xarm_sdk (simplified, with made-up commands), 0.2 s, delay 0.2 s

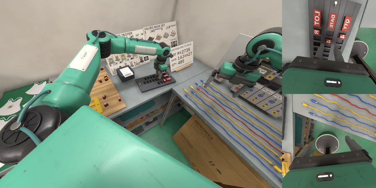R 560 -143 232, 0 0 -100, 0 -100 0, 110. L 706 206 67, -1 0 -100, -62 -78 1, 35. Base. Head 29 51. Camera 123 37 564, 55 31 -78, 49 -87 0
right.set_servo_cartesian([560.4, -142.9, 231.9, 180.0, 0.1, 0.0])
right.set_gripper_position(850)
left.set_servo_cartesian([705.6, 206.4, 67.0, 179.6, 0.3, -38.6])
left.set_gripper_position(269)
base.move(0.0, 0.0, 0.0)
head.move(29.5, 50.9)

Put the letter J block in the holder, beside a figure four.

right.set_servo_cartesian([560.0, -142.2, 231.8, 180.0, 0.1, 0.0])
left.set_servo_cartesian([616.8, 251.9, 71.0, 179.8, 0.5, -39.6])
